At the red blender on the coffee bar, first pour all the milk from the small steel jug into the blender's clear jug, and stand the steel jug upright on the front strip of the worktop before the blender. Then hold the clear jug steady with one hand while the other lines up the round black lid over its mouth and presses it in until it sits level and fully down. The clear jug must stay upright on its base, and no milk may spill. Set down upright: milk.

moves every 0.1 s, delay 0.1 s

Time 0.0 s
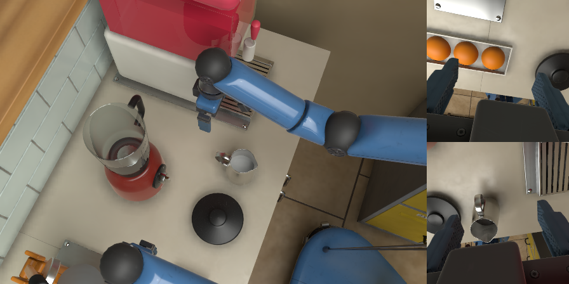C570 R503766367500600500537500593094e574731339 L463764267500600500537500593094e533730239

hold
R504503495500500501500
R511509489501499504500
R520517480502499506500 L501499500
R528522472503499508500
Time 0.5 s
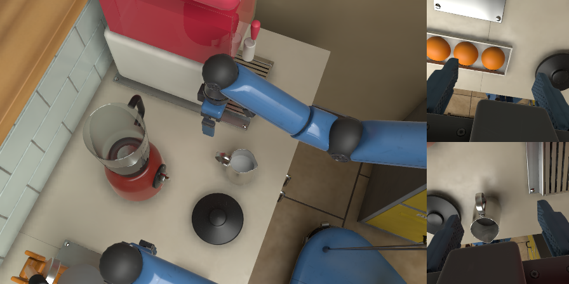C570 R506768364496600501536500593094e577735337 L463764267500600500537500593094e533730239

R532526468503498508500
R533527467502498507500
R530526469501498504500
R527523472500498502500
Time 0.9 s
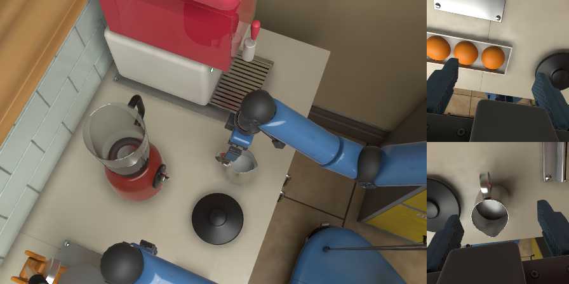C570 R520780351485599505534501594094e595754327 L463763267500600500537500593094e533730239

R521519479
R515514485
R509508491500500500500
hold
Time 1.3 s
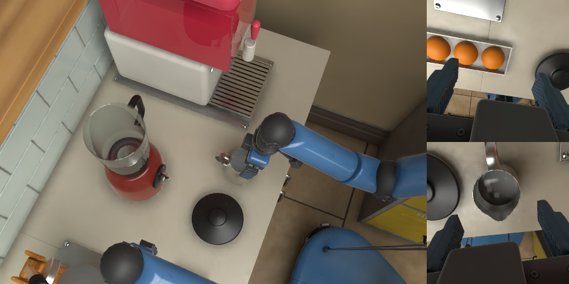C570 R528787342483598504533501594094e608761321 L463764267500600500537500593094e533730239

R501500499
hold
hold
R498502501499500498500
R494506502499501495500
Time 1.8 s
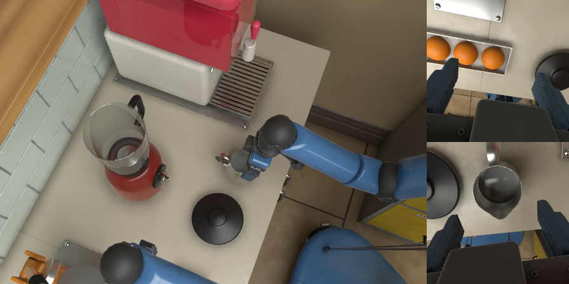C570 R529788342483599504533501594094e609762320 L463764267500600500537500593094e533730239

R490511504498502491500
R487515506496502488500
R489519505497502490500
R495523503
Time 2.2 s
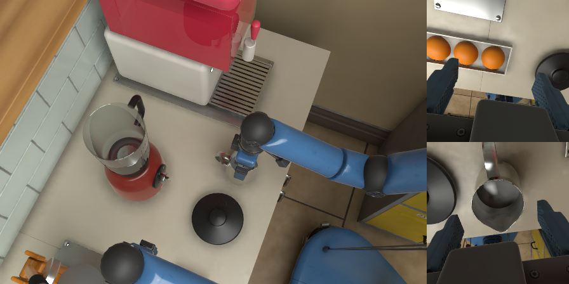C570 R524793344498600501535500594094e601758323 L463763267500600500537500593094e533730239

R499524501
R501521500500500500500
R502517499
R501513499
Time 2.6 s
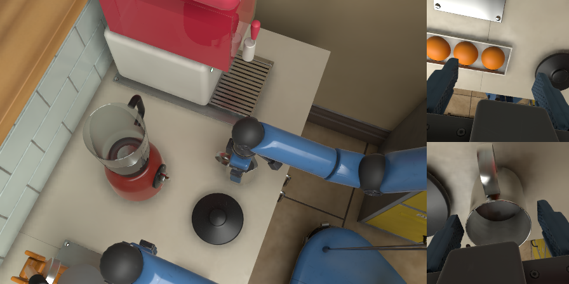C570 R523803344501600500536500593094e599757323 L463763267500600500537500593094e533730239

R500508500
hold
hold
hold
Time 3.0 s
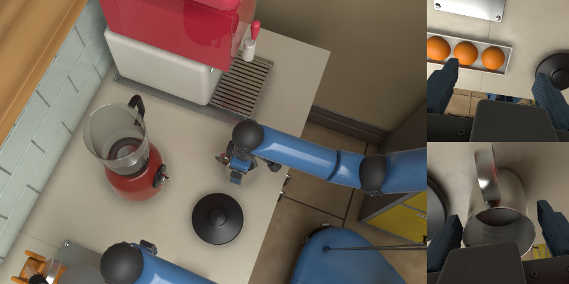C570 R523806344500600500536500593094e600757323 L463764267500600500537500593094e533730239

hold
hold
hold
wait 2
R501499500500500500466
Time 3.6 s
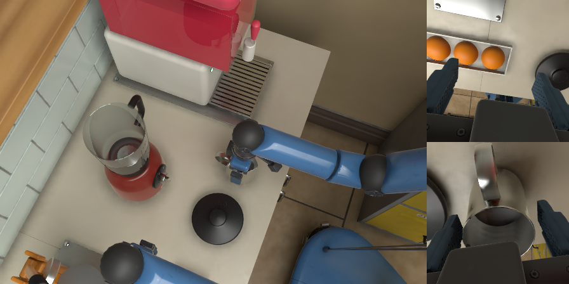C570 R523806344500600500536500593094e600757323 L463763267500600500537500593094e533730239

hold
hold
hold
hold
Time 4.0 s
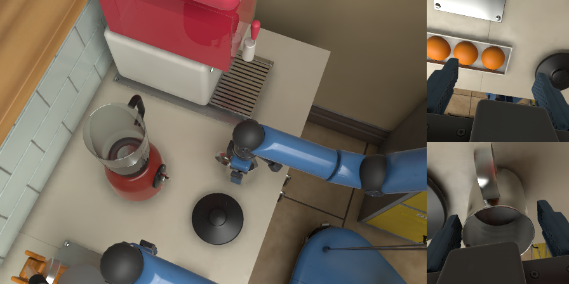C570 R524806344500600500536500593089e600757323 L463764267500600500537500593094e533730239

hold
hold
hold
hold
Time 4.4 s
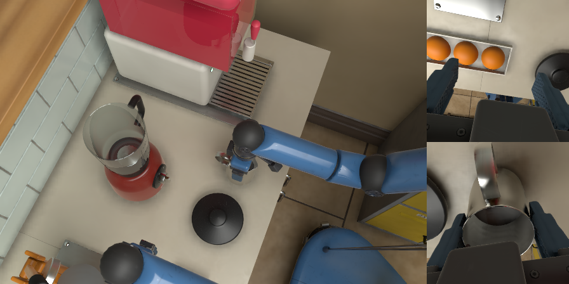C570 R524806344500600500536500593076e600757323 L463764267500600500537500593094e533730239

hold
R500500500500508500500
R500500500500517500500
R500500499500526500500
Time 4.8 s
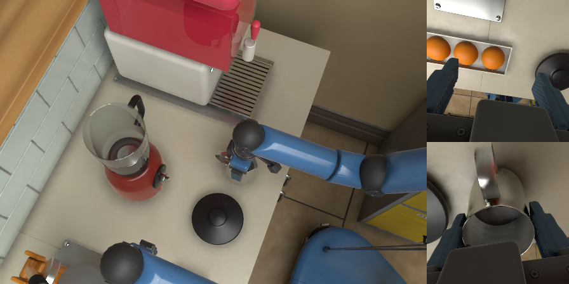C570 R523806344500600500543500590076e600757323 L463764267500600500537500593094e533730239

R500500500500532501500
R500500500500535501500
R500500500500534500500
R500500499499527500500
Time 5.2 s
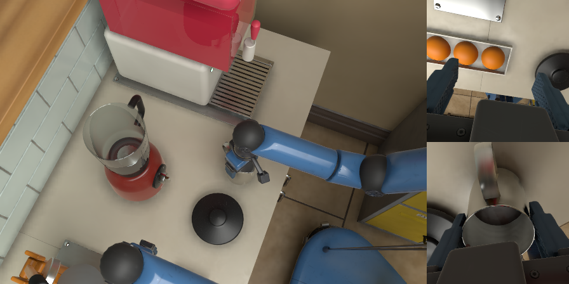C570 R523806344500600501581500559076e600757323 L463764267500600500537500593094e533730239

R501500499499518500500
R501500500500509500500
R500500500
hold
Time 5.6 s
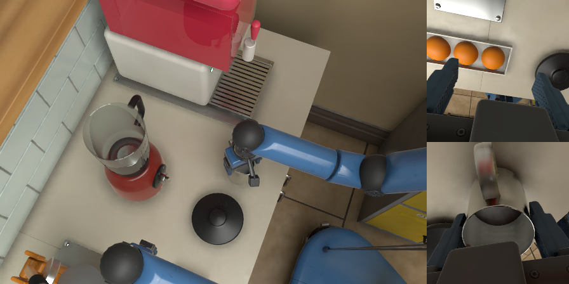C570 R523806344500600500592500539076e600757323 L463764267500600500537500593094e533730239

hold
R500500500500500500518
hold
hold
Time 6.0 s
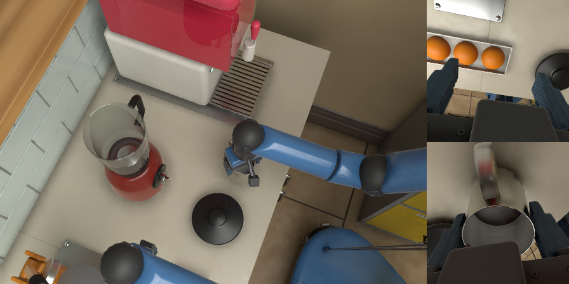C570 R523806344500600500592500539076e600757323 L463764267500600500537500593094e533730239

hold
hold
hold
hold
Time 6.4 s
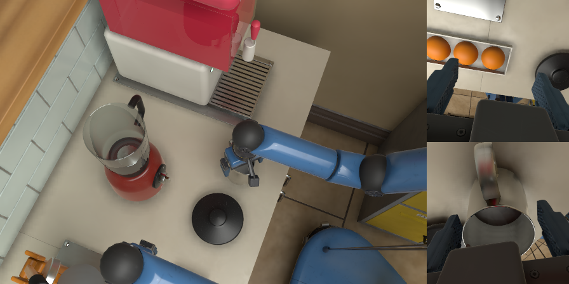C570 R523806344500600500592500539094e600757323 L463764267500600500537500593094e533730239

hold
R501493500
R501483500
R500473500500499501500
R501465499501497502500
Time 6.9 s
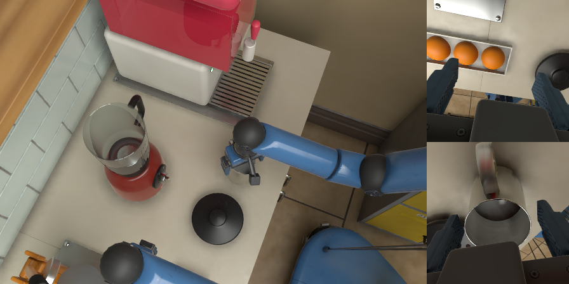C570 R524801344500600500592500539094e600757323 L463764267500600500537500593094e533730239

R504467499502494504500
R507479498503490508500
R509489498504488509500
R508492498504489509500
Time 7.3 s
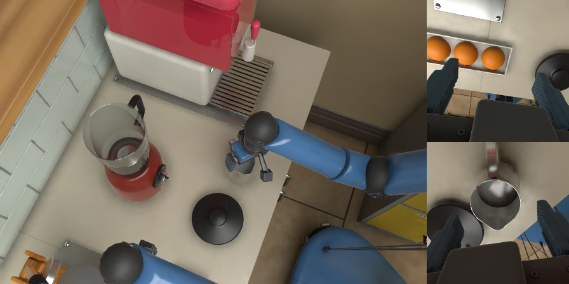C570 R525790344491600503586507550094e602759323 L463764267500600500537500593094e533730239

R506494498503491507500
R504496498502493505500
R502497499501496503500
R501499500
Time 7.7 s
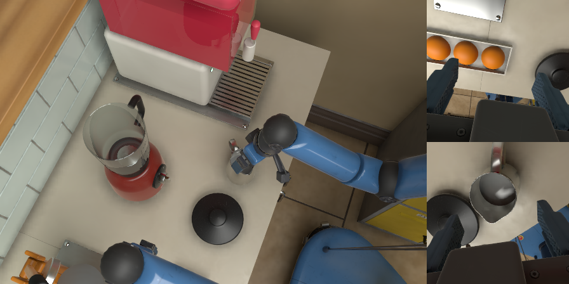C570 R528787343480598505579512561094e609762321 L463763267500600500537500593094e533730239

hold
hold
hold
R501498502501496502460
R501496505502492504460
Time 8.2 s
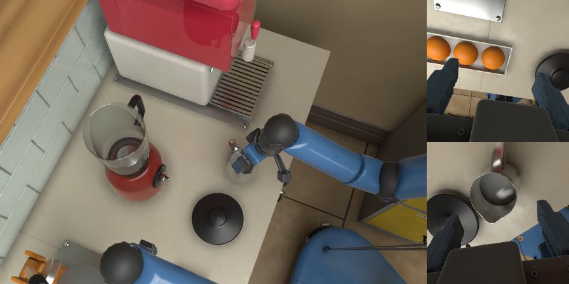C570 R528787343480598505578513561094e610762321 L463764267500600500537500593094e533730239

R502495509503488506460
R503493512504485507500
R503493512504484508460
R502492512504484508473
